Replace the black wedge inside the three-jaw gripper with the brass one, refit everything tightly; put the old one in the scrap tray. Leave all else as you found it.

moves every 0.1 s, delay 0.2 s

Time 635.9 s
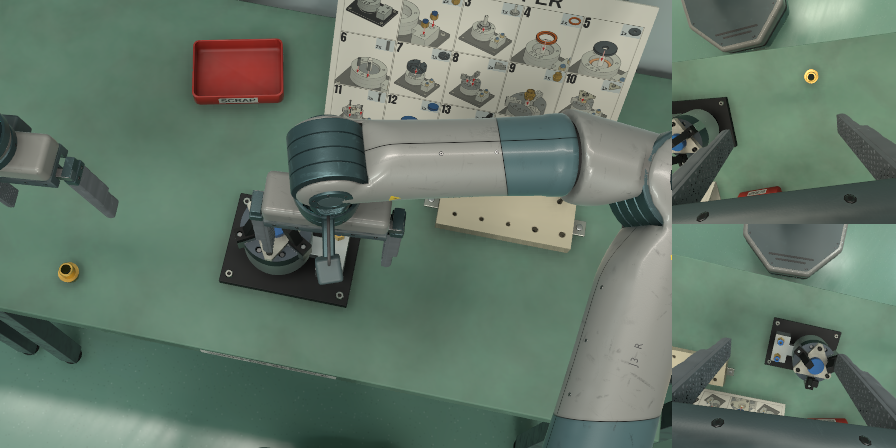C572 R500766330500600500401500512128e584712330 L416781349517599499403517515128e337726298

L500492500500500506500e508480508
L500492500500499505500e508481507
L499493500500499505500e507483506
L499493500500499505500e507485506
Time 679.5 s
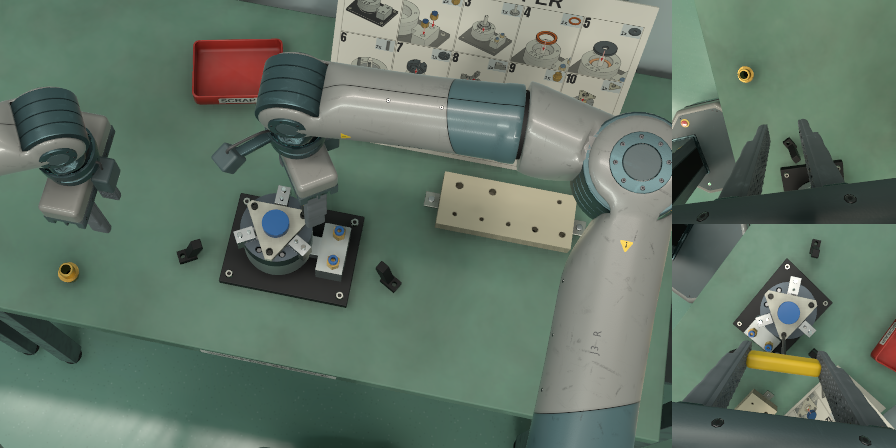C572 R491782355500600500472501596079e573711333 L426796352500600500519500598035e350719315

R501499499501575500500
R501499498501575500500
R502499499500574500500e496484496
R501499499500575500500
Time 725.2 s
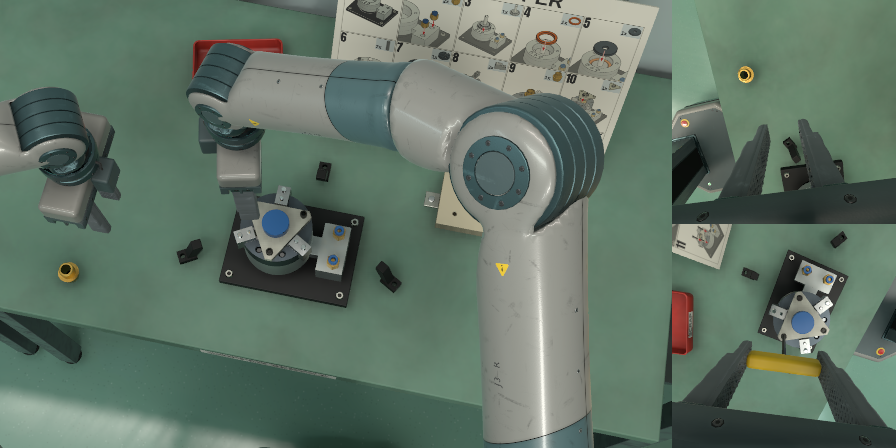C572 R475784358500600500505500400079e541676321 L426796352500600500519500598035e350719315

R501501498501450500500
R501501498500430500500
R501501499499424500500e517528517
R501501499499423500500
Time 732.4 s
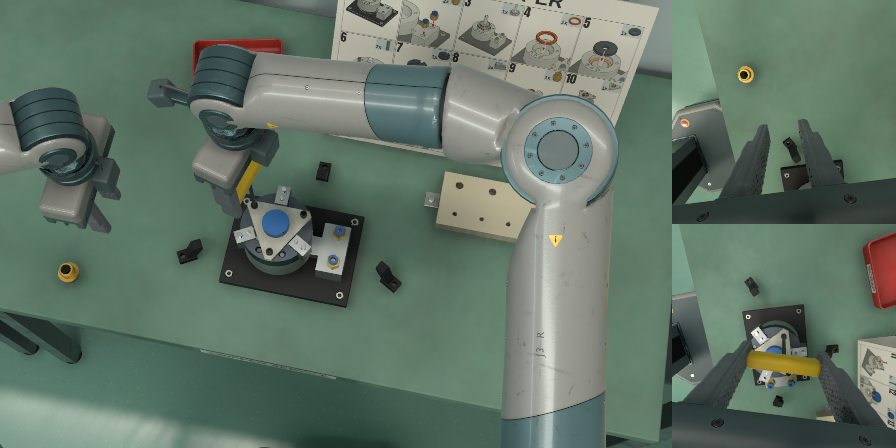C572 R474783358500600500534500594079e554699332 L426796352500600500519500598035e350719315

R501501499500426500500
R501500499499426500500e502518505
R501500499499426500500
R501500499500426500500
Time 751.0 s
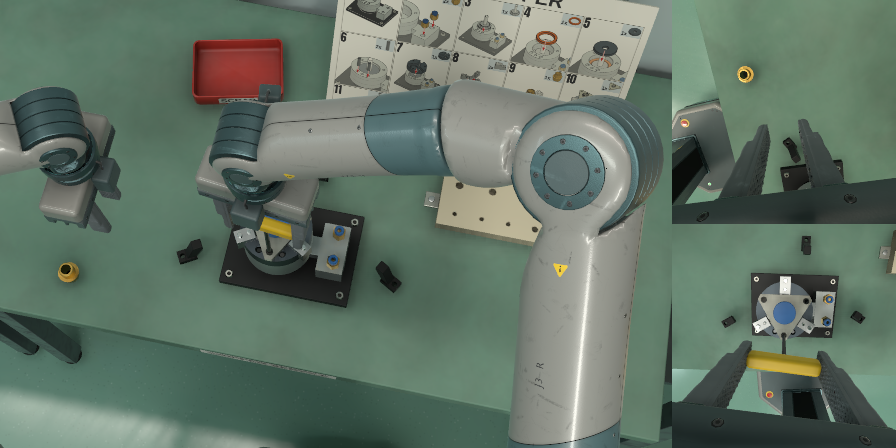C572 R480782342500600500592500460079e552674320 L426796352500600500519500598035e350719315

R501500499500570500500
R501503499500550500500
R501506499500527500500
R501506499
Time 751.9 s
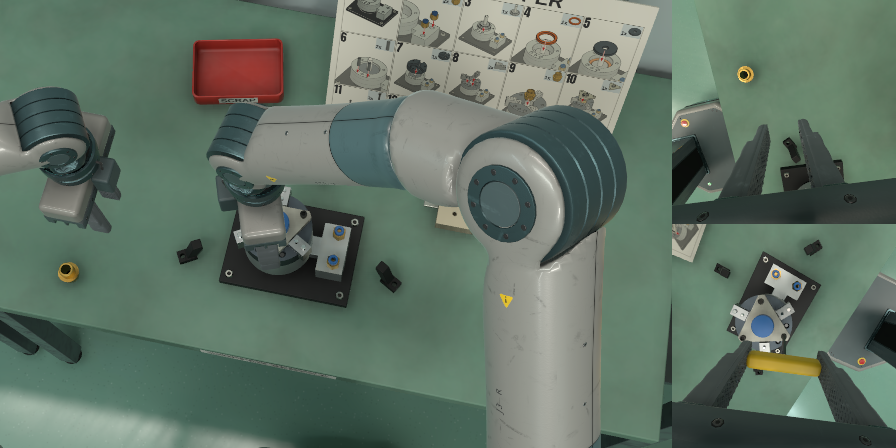C572 R480784342500600500516500401079e540664311 L426796352500600500519500598035e350719315

R501500498500451500500
R501500498500431500500
R501500499500425500500
R501500499499424500500
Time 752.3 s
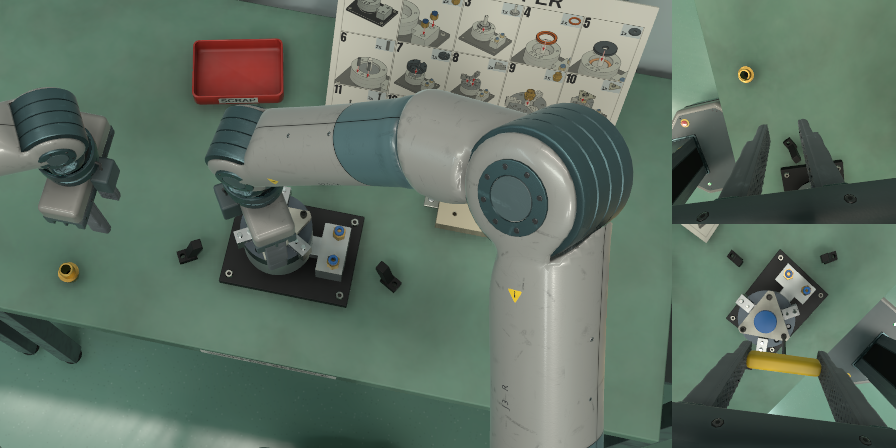C572 R480784341500600500546500411079e542665313 L426796352500600500519500598035e350719315

R501500499500424501500
R501500499499424501500
R502500499499424501500e521533519
R501500499499424500500
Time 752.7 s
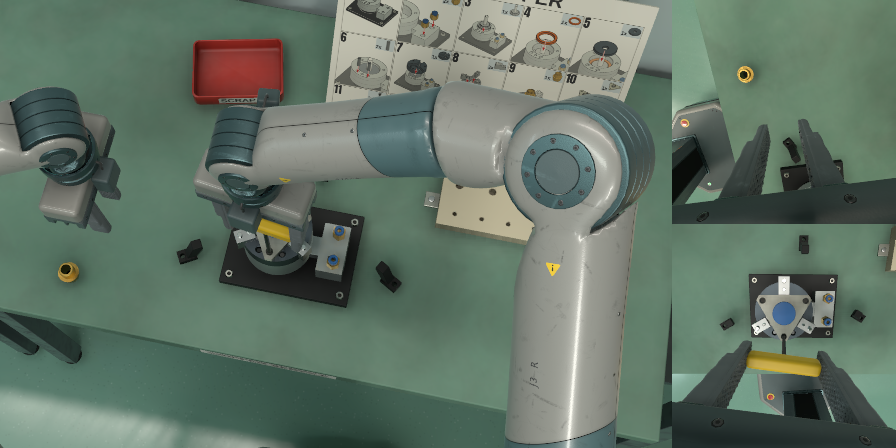C572 R480784342501600501598499478079e551675320 L426796352500600500519500598035e350719315

R501500499500424500500
R501500499500423500500
R502500499500423501500e513530513
R502500499499424501500
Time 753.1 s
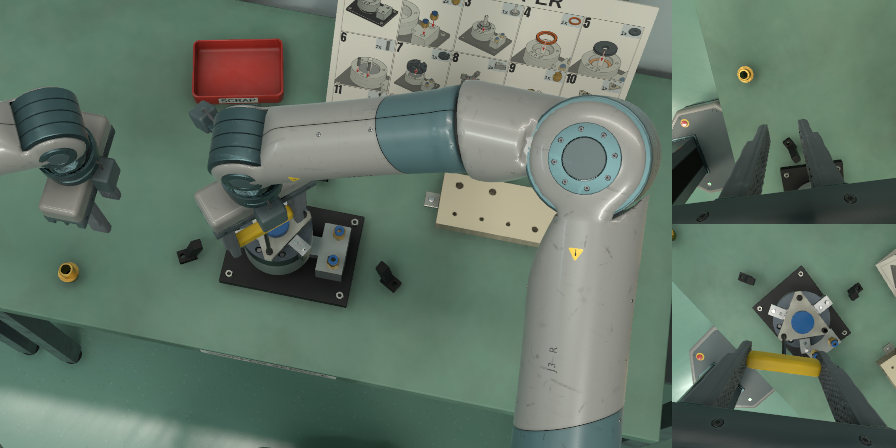C572 R480784342501600500585499552079e557684325 L426796352500600500519500598035e350719315

R501500499499424500500
R501500499500424500500e506526510
R501500499500424500500
R501500499500424500500
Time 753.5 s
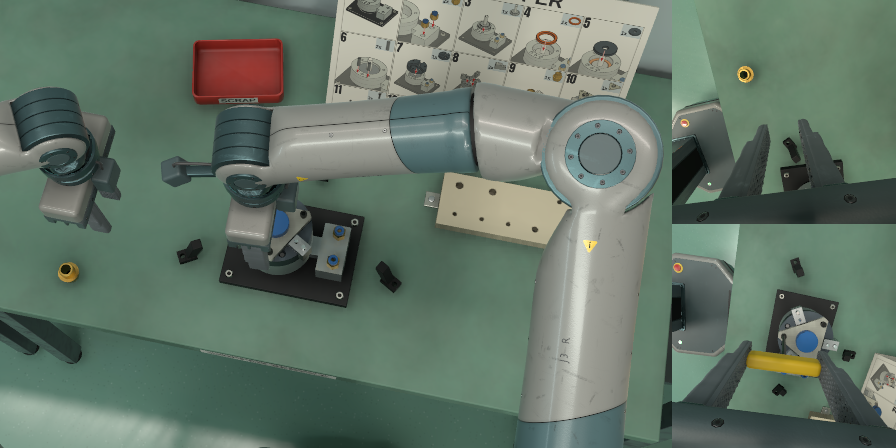C572 R480784342500600500502500600079e561693329 L426796352500600500519500598035e350719315

R501500499500425500500e504523507
R501500499500425500500
R501500499500425500500
R501500499500424500500e502518505
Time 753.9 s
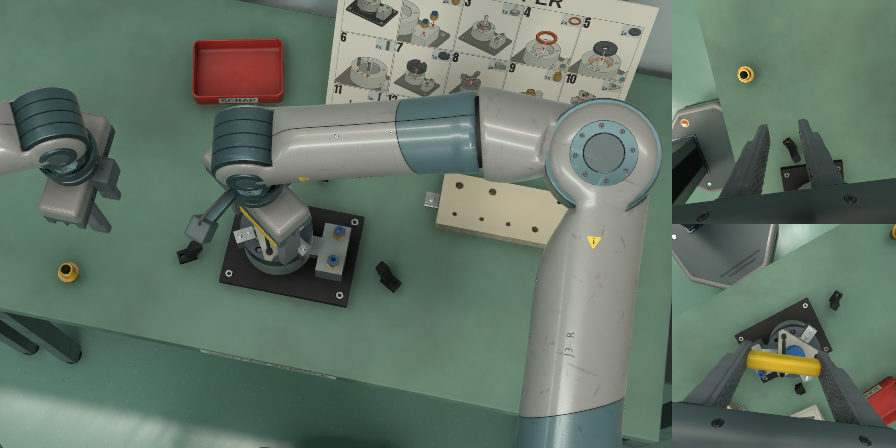C572 R480784342500600500424500565079e563701332 L426797352500600500519500598035e350719315

R501500499500424500500
R501500499500426500500
R501500499500430500500
R501496499500456500500
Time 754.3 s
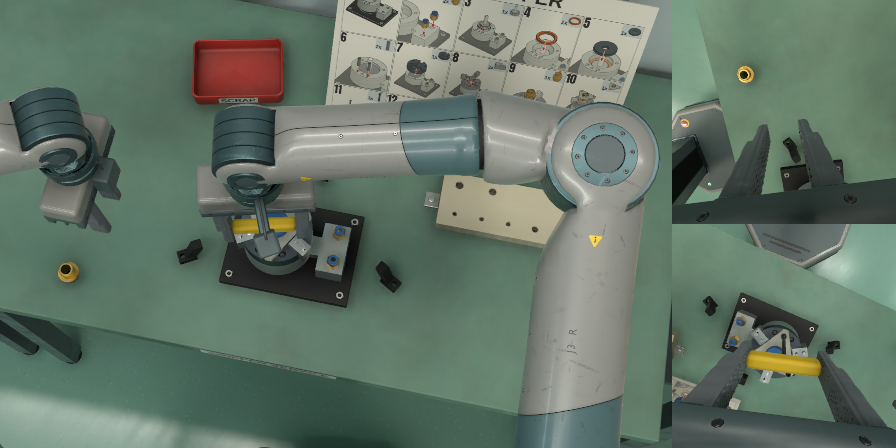C572 R480784342500600500400500494079e564707333 L426796352500600500519500598035e350719315

R501493499500488500500
R501492499500526500500e499490498
R501493499501552500500e499483496
R501497499501567500500e497483496
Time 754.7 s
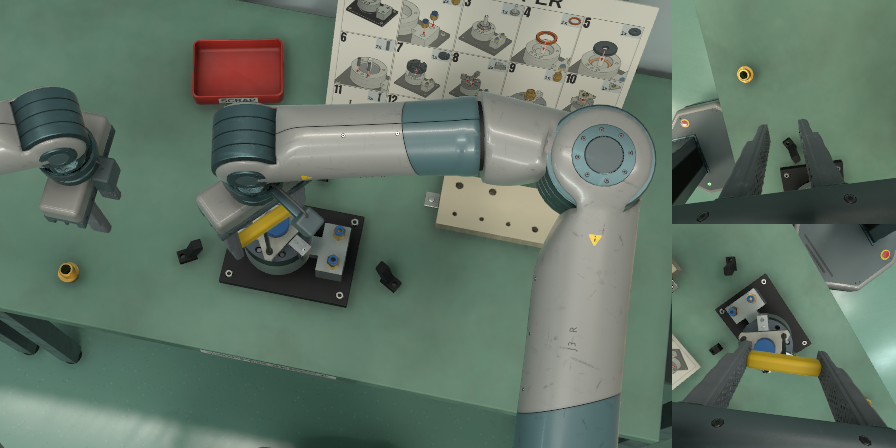C572 R480783342500600500418500442079e564711334 L426797352500600500519500598035e350719315

R501499499500573500500
R501499499500574501500e498483495
R501499499500574501500
R501498499500574501500
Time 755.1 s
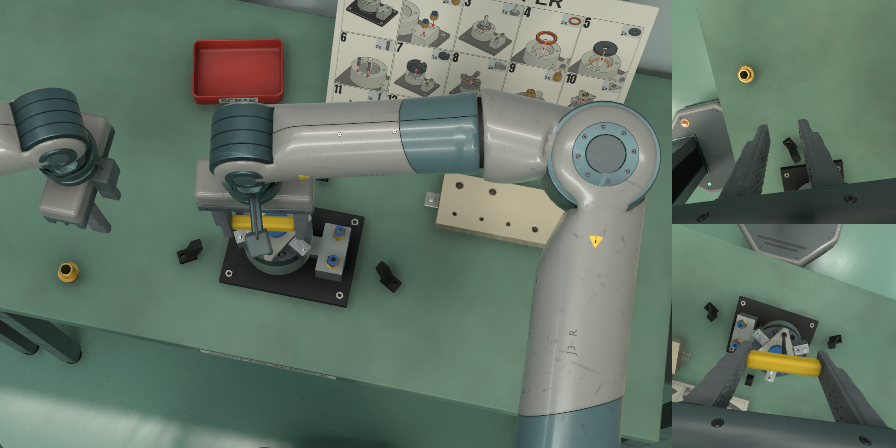C572 R480782342501600500401500514079e564705333 L426796352500600500519500598035e350719315

R501499498500575500500
R501498499500575500500e493481494
R501499499500575500500
R501498499500574500500
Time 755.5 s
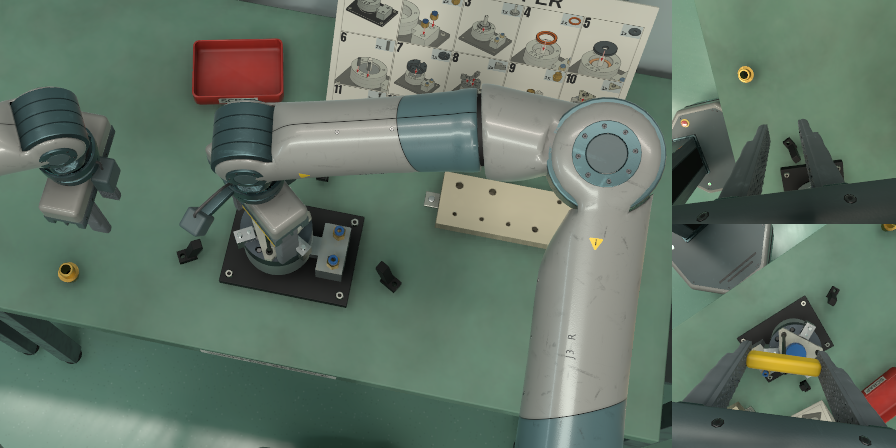C572 R480782342500600500446500584079e563699331 L426796352500600500519500598035e350719315

R501499498500575500500e492477491
R501499499500575500500
R501499499501575500500
R501499499501574500500
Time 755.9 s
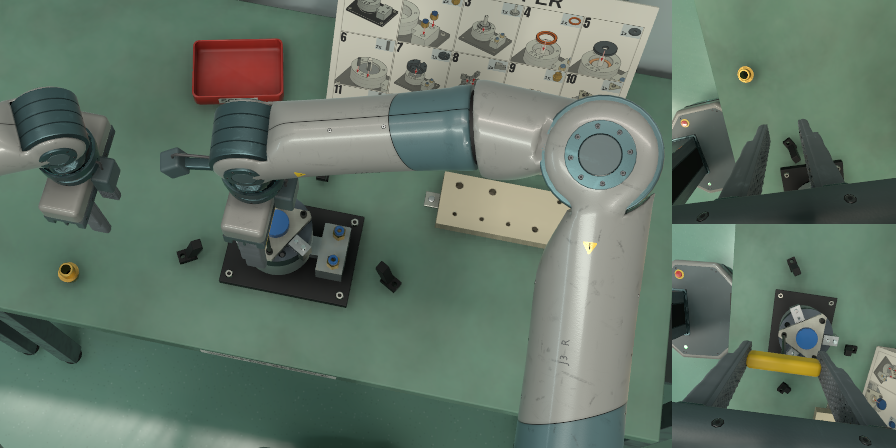C572 R480782342500600499530500595079e561691328 L426797352500600500519500598035e350719315

R501499499501574500500e486474487
R501499498500575500500
R501498499500575500500
R501498498500575500500
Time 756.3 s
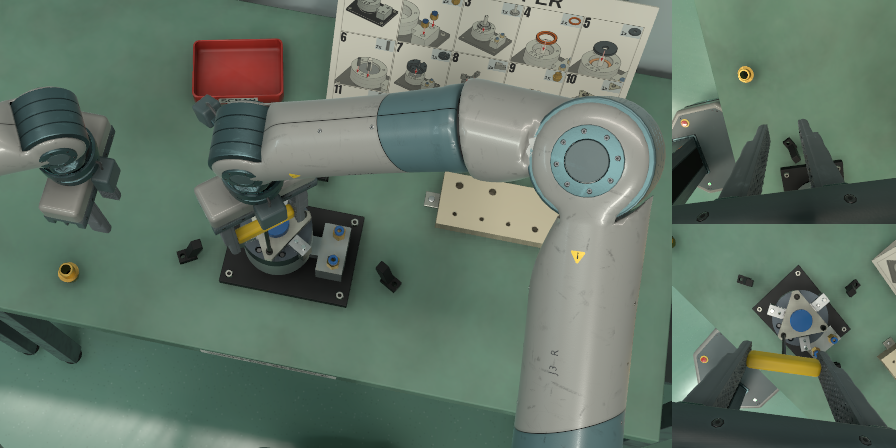C572 R480782342500600500592500538079e557683324 L426797352500600500519500598035e350719315

R501498499500574500500e477472482
R501499499500575500500
R501499499500575500500
R501499499501575500500
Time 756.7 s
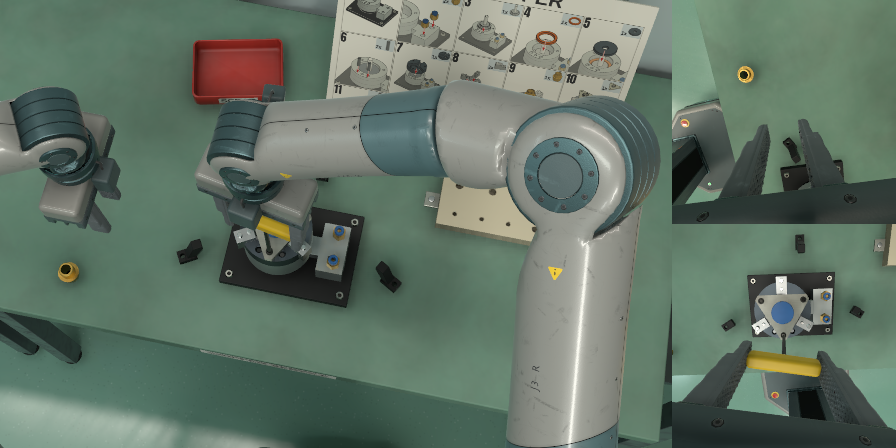C572 R480782342500600500589500454079e551673319 L426796352500600500519500598035e350719315

R501499499501572500500
R501502499500552500500
R501506499500529500500
hold
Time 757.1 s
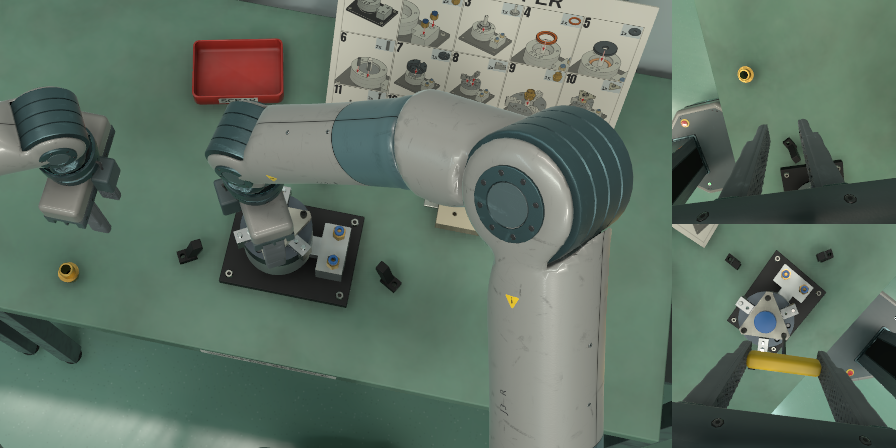C572 R480782342500600500532500405079e541663311 L426796352500600500519500598035e350719315

R501504499
hold
hold
R501501499501475500500
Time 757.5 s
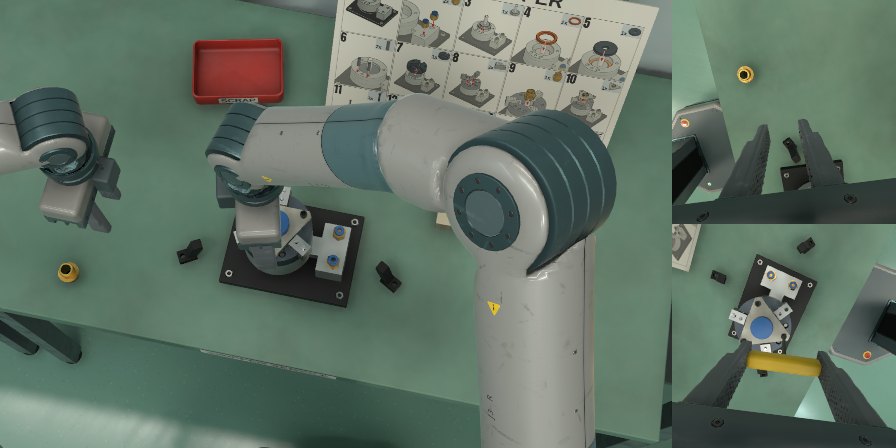C572 R480784342500600500507500400079e538662309 L426796352500600500519500598035e350719315

R501500498500450500500
R501500499500431500500
R501500499499425500500
R501500499499423501500
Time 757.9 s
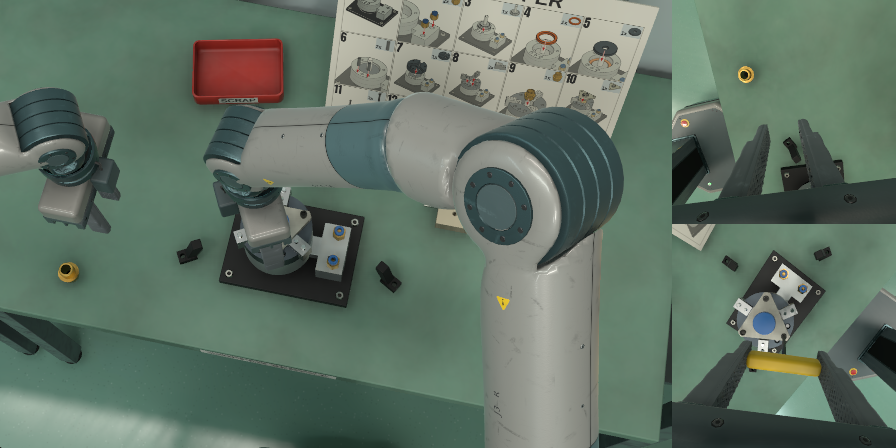C572 R480784341501600501538500408079e540663311 L426796352500600500519500598035e350719315

R501500499500423501500
R501500499500423501500
R501500499500423501500
R501500499499423500500e519533519
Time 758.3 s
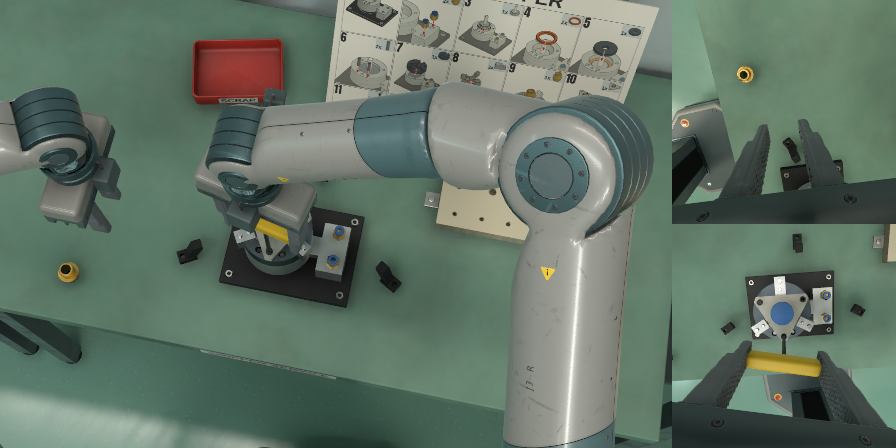C572 R480784342501600500596500471079e550673319 L426796352500600500519500598035e350719315

R501500499499423500500
R501500499499423500500
R502500499500423500500e514531514
R502500499500423501500
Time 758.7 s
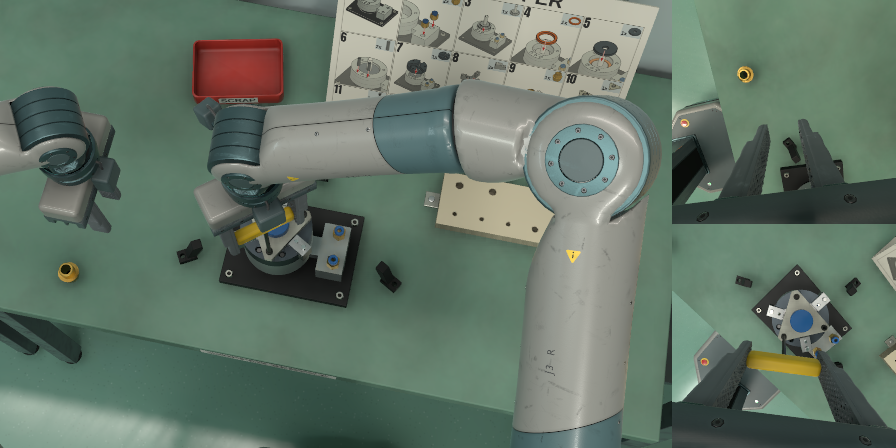C572 R480784342501600500583499556079e556683324 L426796352500600500519500598035e350718315

R502500499499423501500e511528511
R501500499500424500500
R501500499500424500500
R501500499500424500500
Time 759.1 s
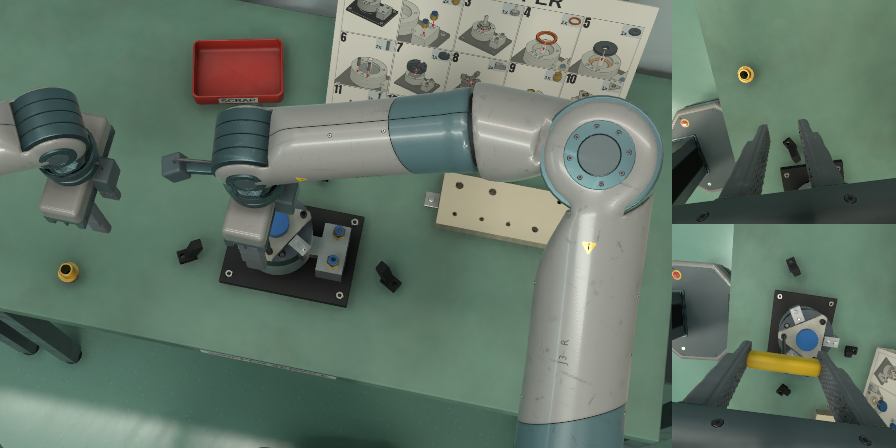C572 R480784342500600500509500600079e561692329 L426796352500600500519500598035e350719315

R501500499500423500500e504524508
R501500499500424500500
R501500499500426500500
R501500499500427500500e502520506
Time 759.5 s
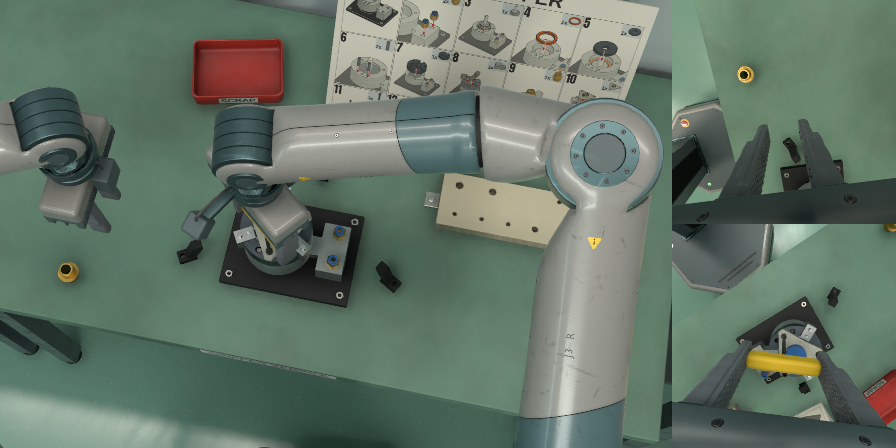C572 R480784342500600500428500570079e563700331 L426796352500600500519500598035e350719315

R501500499500427500500
R501500499500427500500
R501500499500428500500e502516504
R501497499500450500500
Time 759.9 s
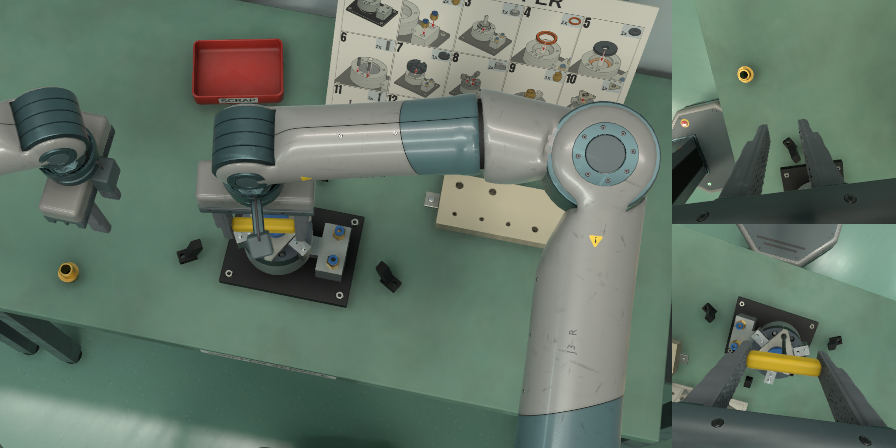C572 R480784342500600500400500502079e564706333 L426796352500600500519500598035e350719315

R501493499500480500500
R501492499500518500500
R501492499501547500500
R501497499500565500500
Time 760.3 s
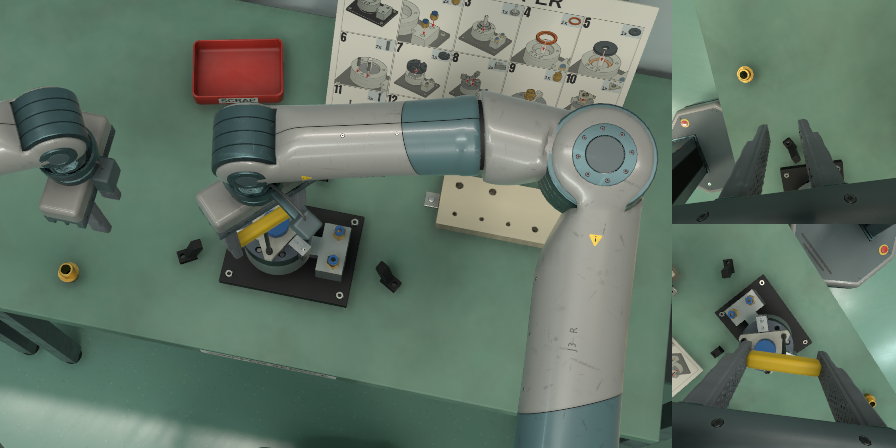C572 R480783342500600500417500445079e564709334 L426797352500600500519500598035e350719315

R501499499500572500500e498484496
R501499499500574501500
R501499499500575500500
R501498499500575500500e496481494
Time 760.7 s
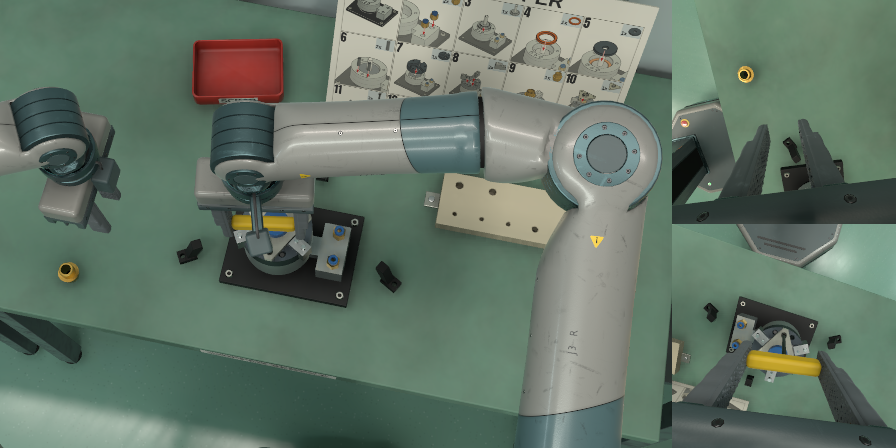C572 R480782342500600500401500513079e564705333 L426796352500600500519500598035e350719315

R501499499500575500500
R501498499500575500500
R501499498500574501500e494479492
R501499498500574501500
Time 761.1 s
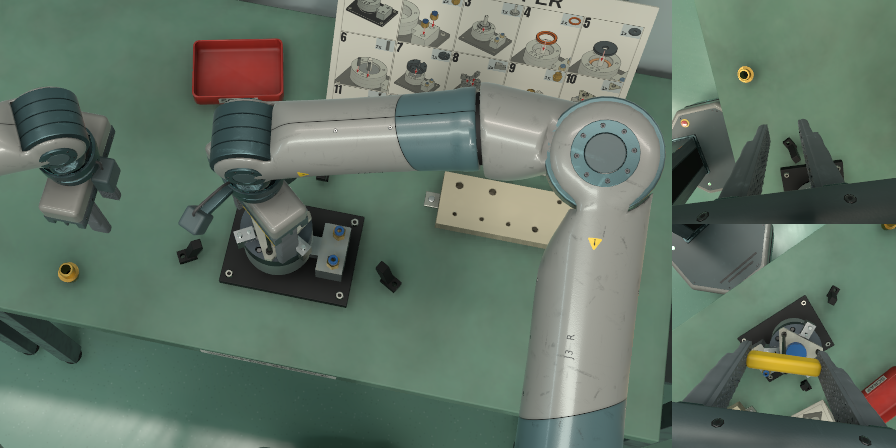C572 R480782342500600500438500578079e563698331 L426797352500600500519500598035e350719315

R501499499501574500500
R501498499500575500500
R501498499500575500500e487476489
R501498499500575500500
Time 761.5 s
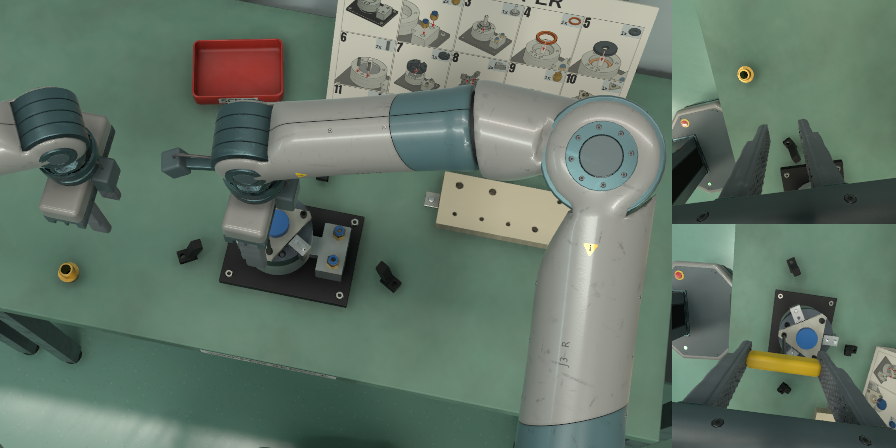C572 R480782342500600500530500595079e561690328 L426796352500600500519500598035e350719315

R501499499500575500500
R501499499500575500500
R502499499500575500500e481473485
R502499498500574500500
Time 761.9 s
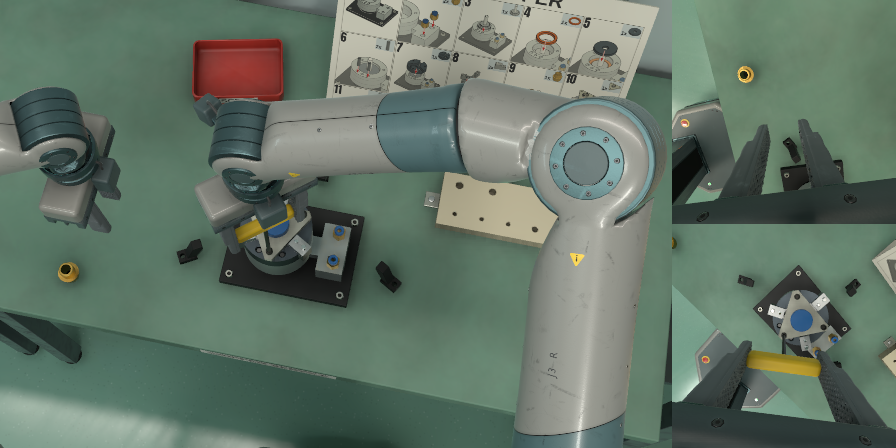C572 R480782342500600500593500538079e557681323 L426796352500600500519500598035e350719315

R501499498500574499500
R501499498500574500500
R500499499500575500500
R501498500500575500500
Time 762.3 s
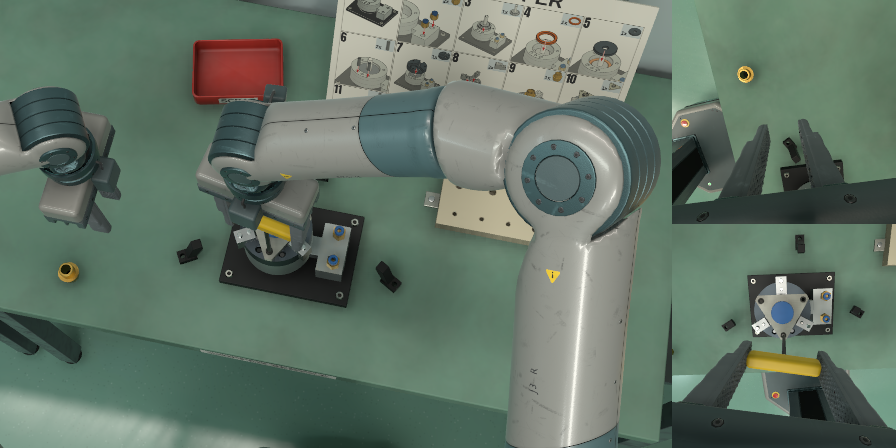C572 R480782341500600500589500454079e550671318 L426796352500600500519500598035e350719315

R501498499500574500500
R501501499500557500500
R501506499500533500500
R501507499500513500500
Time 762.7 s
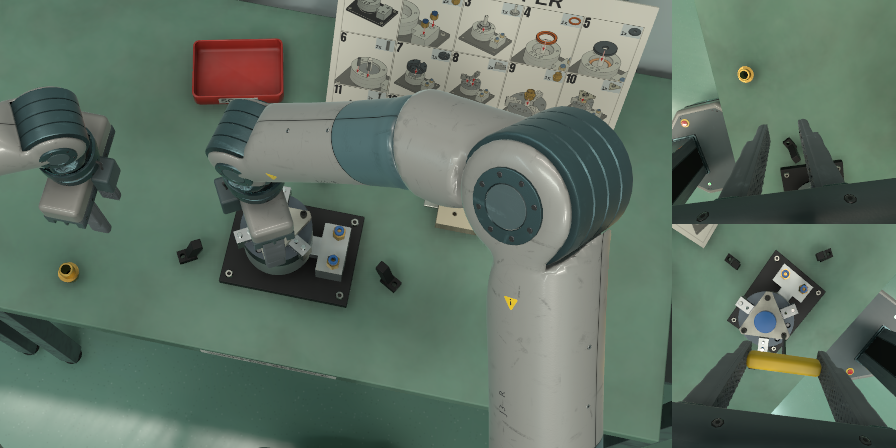C572 R480782342500600500532500405079e541663310 L426796352500600500519500598035e350719315

hold
hold
hold
R501501499501475500500
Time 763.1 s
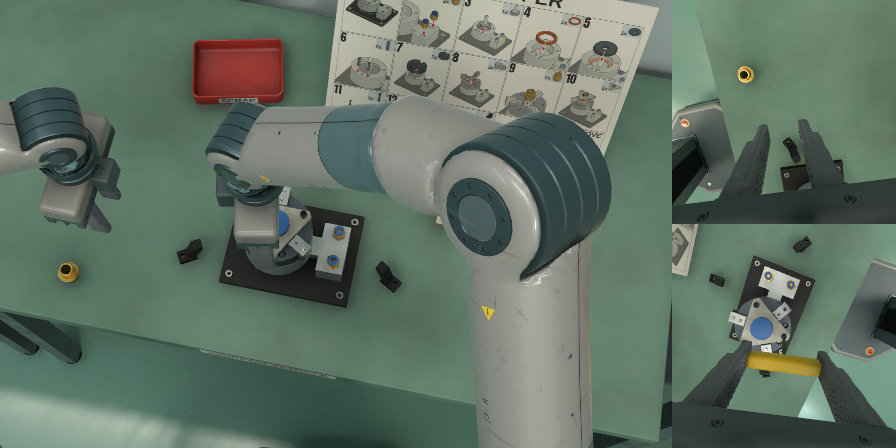C572 R480784342500600500502500400079e536661308 L426796352500600500519500598035e350718315

R501500498501450500500
R501500498500430500500
R501500499499424500500
R501500499499423500500
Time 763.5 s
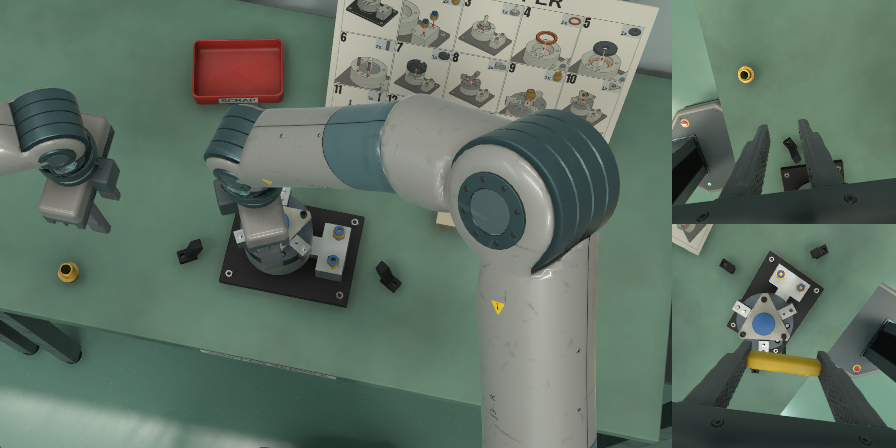C572 R480784341500600501534500406079e539662309 L426796352500600500519500598035e350719315

R501500499499423501500
R502500499500423501500
R502500499499423501500e524533521
R502500499499423500500
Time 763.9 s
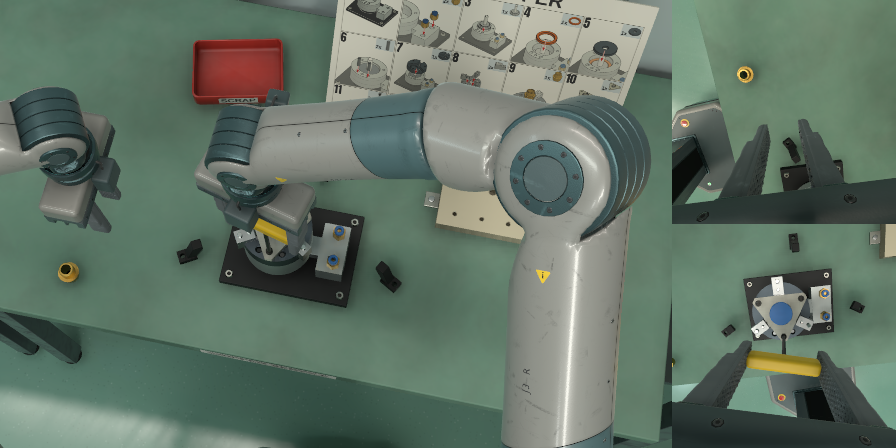C572 R480784342501600500594500467079e548671318 L426797352500600500519500598035e350719315

R501500499499423500500
R501500499500423500500
R502500499500423500500e514531515
R502500499500423500500
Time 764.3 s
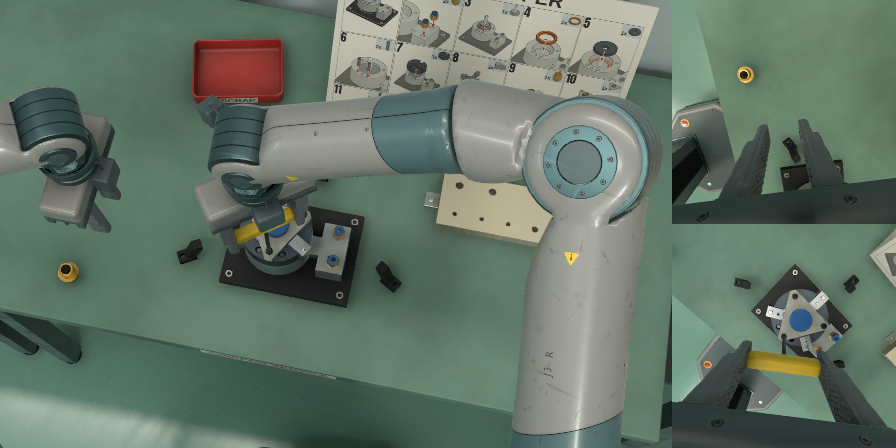C572 R480784342500600500585499553079e556681324 L426797352500600500519500598035e350719315

R502500499499423500500
R501500499500423500500e508528511
R501500499500424500500
R501500499500424500500
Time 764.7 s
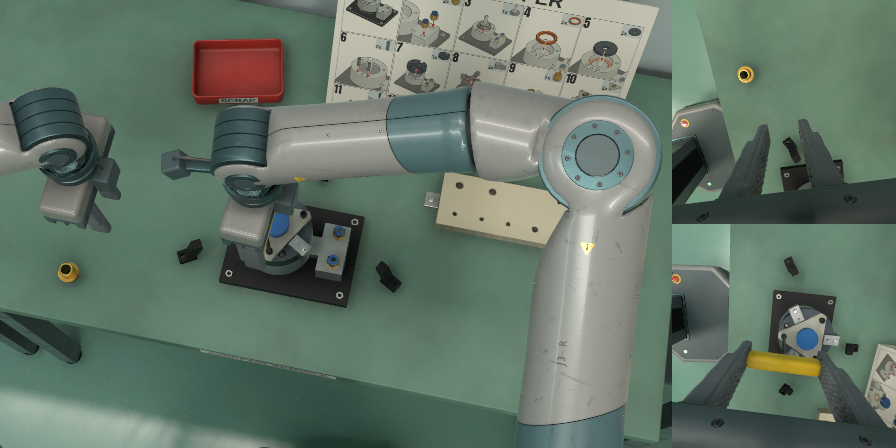C572 R480784342500600501523499597079e560691328 L426796352500600500519500598035e350719315

R501500499500424500500e503525509
R501500500500425500500
R501500499500426500500
R501500499500427500500e502520506
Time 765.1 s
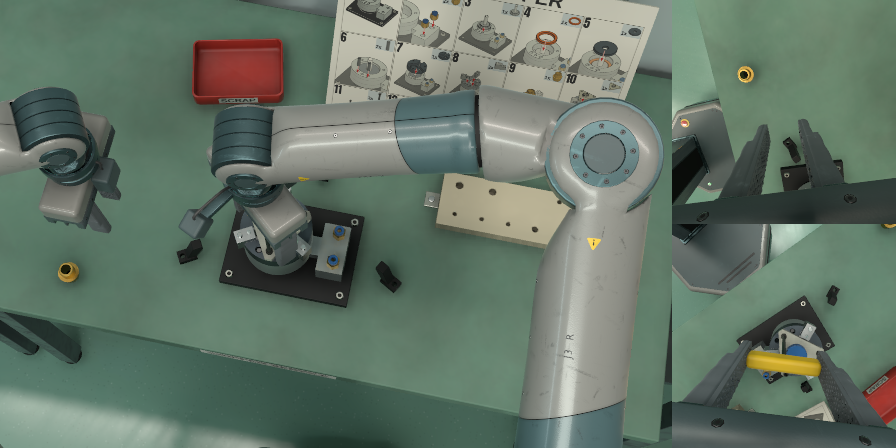C572 R480784342500600500431500572079e563699331 L426796352500600500519500598035e350719315

R501500499500427500500
R501500499500427500500
R501500499500428500500e500519505
R501497499500449500500
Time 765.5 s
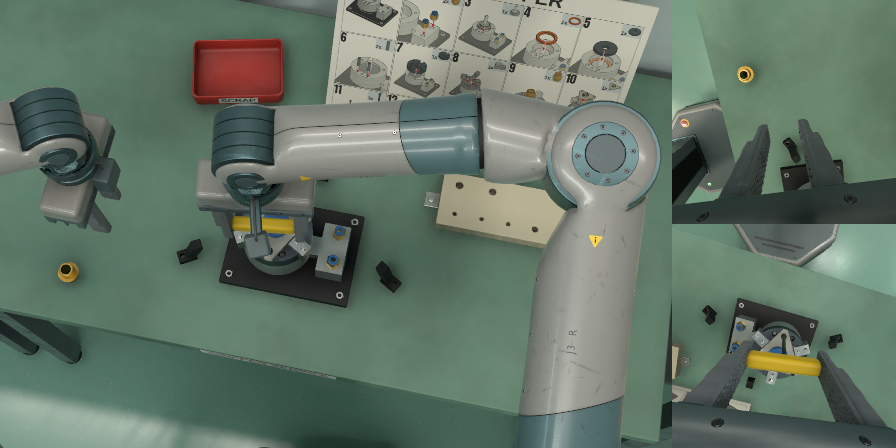C572 R480783342500600500400500506079e564705333 L426796352500600500519500598035e350719315

R501493499500480500500
R501492499500518500500
R501492499501548500500e499485496
R501496499501565500500e499482495
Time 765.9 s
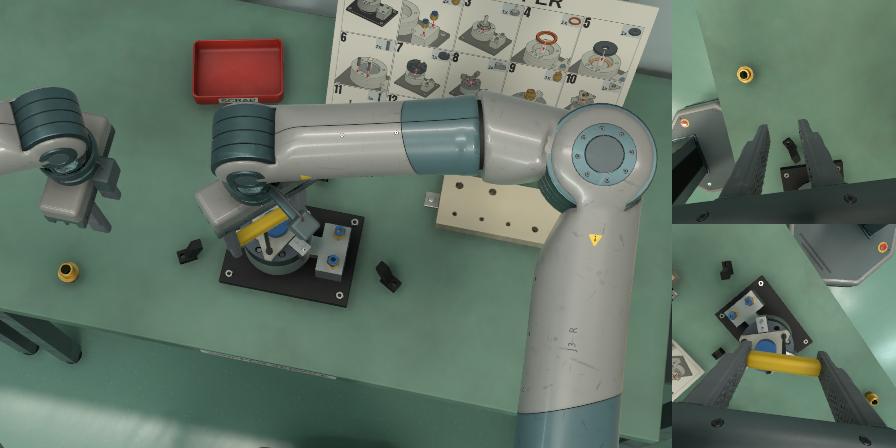C572 R480783342500600499415500447079e564709334 L426797352500600500519500598035e350719315

R501498499500572500500e498482495
R501499499500574501500
R501499499500575501500
R501499499500575501500e496482494
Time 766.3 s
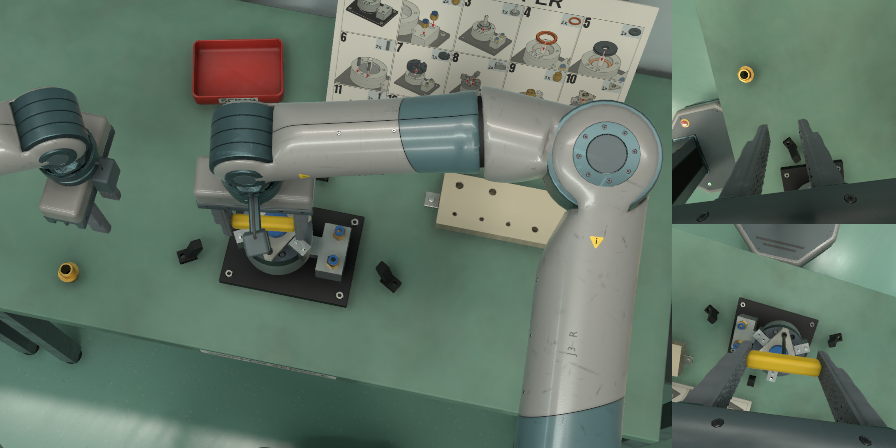C572 R480782342501600500400501506079e564703332 L426796352500600500519500598035e350719315

R501499499500575500500
R501499499500575500500
R501499499500574500500e492478492
R501499499500574500500
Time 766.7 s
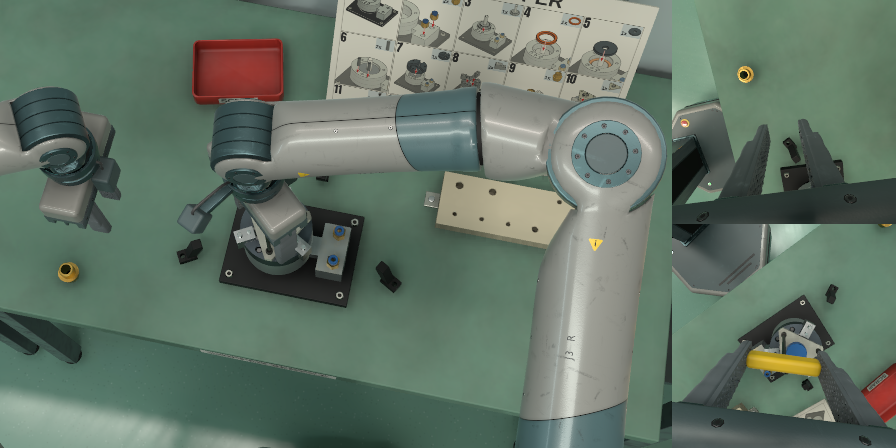C572 R480782342500600500449500586079e563697330 L426797352500600500519500598035e350719315

R501499499500574500500
R501498498500575500500
R501498498501575500500e488474488
R501499499501575500500
